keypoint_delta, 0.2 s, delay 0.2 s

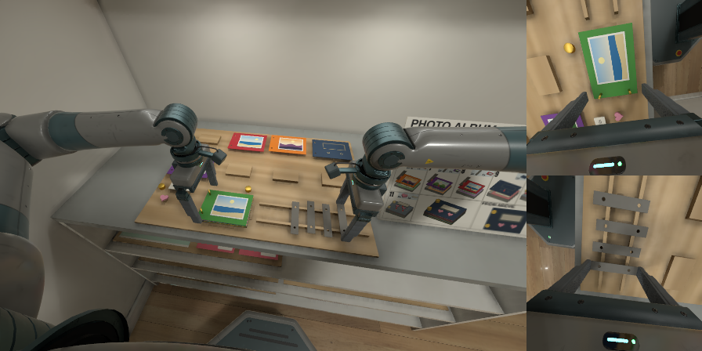R 229 488 287, 0 100 0, 15 0 99, 109. L -175 483 348, 1 100 0, -16 0 -99, 128. Base. Head 9 47. Camera 529, 0 73 68, 100 0 0

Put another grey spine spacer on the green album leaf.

R400471515501500509498500491 L467470573501500501499500501 B500500500
